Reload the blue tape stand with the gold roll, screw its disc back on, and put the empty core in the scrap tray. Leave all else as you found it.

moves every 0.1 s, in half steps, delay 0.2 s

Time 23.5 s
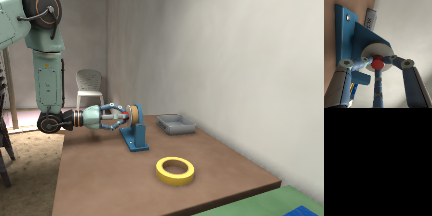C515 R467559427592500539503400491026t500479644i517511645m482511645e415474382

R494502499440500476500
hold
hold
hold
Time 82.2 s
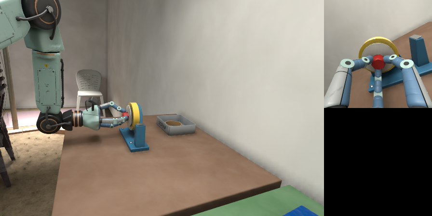C515 R467559427592500539517590461026t500480645i518511646m482511646e415474382

R498498498504500501500
hold
hold
R500500500500500500500
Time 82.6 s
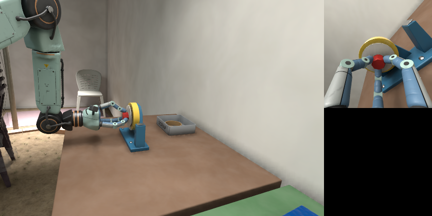C515 R467559427592500539506599486026t500480645i518512646m482511646e415474382

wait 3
R498498498495500497500t501515493i477486486m522490488
R498498498491500496500t500507497i490494495m510496496
R500500498483500493500t500499500i501500500m500501500
R500500498472500486500t500497500i502501500m498501500
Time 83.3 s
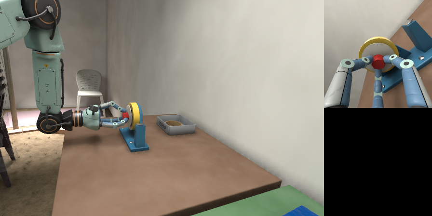C515 R467559427592500539507599485026t500480645i518512646m482511646e415474382

R502500498444500474500t500495500i504502500m497502500
R502500498415500465500t500494500i506502500m495503499
R500500500402500460500m496503499
R498500500399500457500t500497501i503501500m497502500
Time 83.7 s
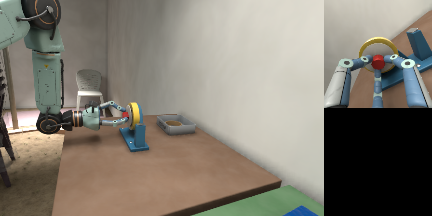C515 R467559427592499539518590460032t500476646i520513646m478512647e415474382

R500500500399500457500i501500500
R500500500399500457500
R500500500399500457500
R500500500399500457500
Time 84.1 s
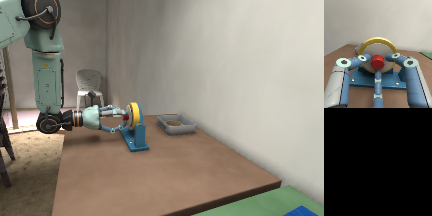C515 R467559427592500539537530412042t500471646i525515647m475515646e415474382

R500500500400500457500
R500500500399500457500
R500500500399500457500
R500500500399500457500
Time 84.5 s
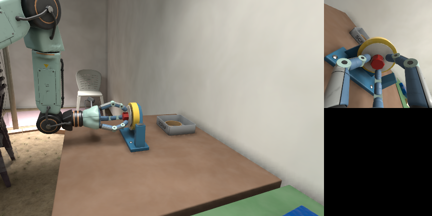C515 R467559427592500539533449421042t500471647i525515647m475515647e415474382

R500500500399500457500
R500500500399500457500
R500500500399500457500
R500500500404500460500
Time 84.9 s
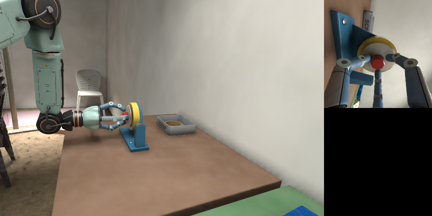C515 R467559427592500539507402481042t500471647i525514647m475515647e415474382

R500500500442500476500
R500498500479500492500
hold
R500500500
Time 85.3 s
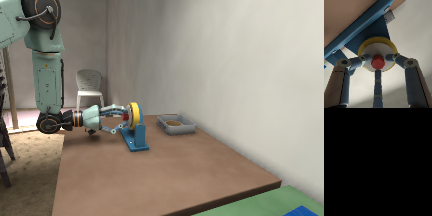C515 R467559427592500539481412543042t500471647i525514647m475515647e415474382

R500502500502500500500t500505500i495497500m505497500
R500500500504500501500i492495500m509495500
R500500502505500503500t500505500i496498500m504497500
R500502502509500504500t500505500i496497500m504497500
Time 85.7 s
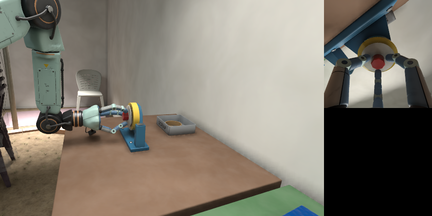C515 R467559427592500539481412544040t500472647i524514647m475514647e415474382

R500502500511500504500t500501499i498499499m502499499
R500500500515500507500t500508496i488493494m512493494
R500500500526500511500t500515493i479488489m521487488
R500500500556500524500t500516493i478488488m522486487
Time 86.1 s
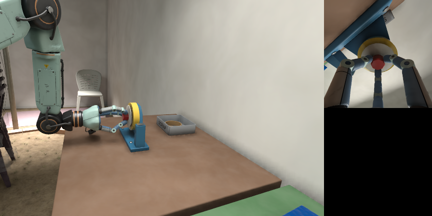C515 R467559427592500539483409539030t500477647i520511647m480512647e415474382

R500502500585500535500t500517492i477487487m523485486
R498502500596500542500t500519490i475486484m525484484
R498502500600500543500t500521489i473484482m527482481
R498500500601500543500
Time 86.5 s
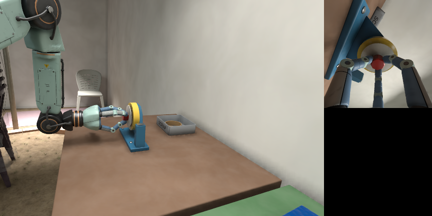C515 R467559427592500539500400499026t500479646i518511646m482511646e415474382

R498500500601500543500
R498502500600500543500
R498500500600500543500
R498500500600500543500
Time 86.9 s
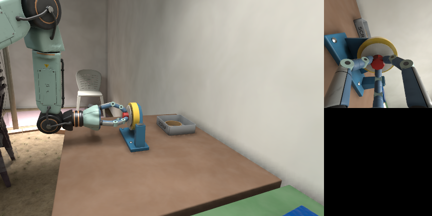C515 R467559427592500539529433432026t500479645i517511646m482511646e415474382

R498500500601500543500
R498500500601500543500
R498500502600500543500
R498500502600500541500
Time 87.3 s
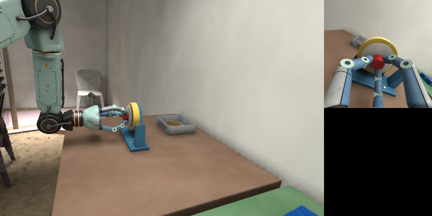C515 R467559427592500539539509408026t500479645i517511646m482511646e415474382

R498500500601500543500
R498500500601500543500
R498498500594500539500
R498498500556500524500
